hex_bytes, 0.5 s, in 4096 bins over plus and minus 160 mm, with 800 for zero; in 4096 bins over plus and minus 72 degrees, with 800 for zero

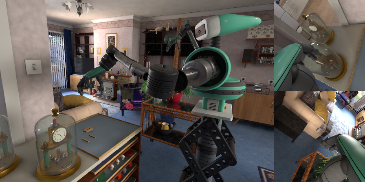R 326 -70 1416, 1 100 1, -85 1 52, 96, tips 15 -12 123, 21 106 124, 4 106 125, -13 107 122, -28 104 102. L -216 182 726, -2 100 0, 96 2 27, 80, tips 14 1 124, 24 -94 125, 6 -94 126, -10 -41 66, -22 -39 59. Base. Camera 1332, 1 22 97, 100 -4 0

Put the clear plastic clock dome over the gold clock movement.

done
